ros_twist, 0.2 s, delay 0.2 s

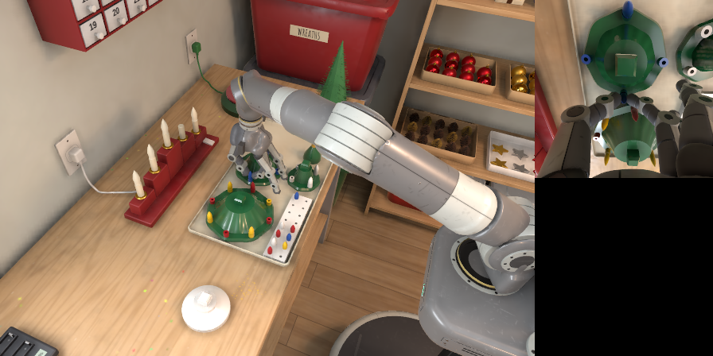R 677 -139 55, 0 0 -100, -100 0 0, 7, tips 0 -16 175, 30 95 177, 0 14 178, -30 95 176. Camera 322 626 896, 26 -65 -72, -92 -40 3

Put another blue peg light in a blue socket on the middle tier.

twist: {linear: {x: -0.003, y: 0.002, z: 0.057}, angular: {x: 0.00, y: 0.00, z: 0.00}}
gripper: {position: 0.015}
thumb: {thumb_x: 0.000, thumb_y: -0.014, thumb_z: 0.001}
index: {index_x: 0.000, index_y: 0.000, index_z: 0.000}
middle: {middle_x: 0.000, middle_y: 0.014, middle_z: 0.001}
ring: {ring_x: 0.000, ring_y: 0.000, ring_z: 0.000}
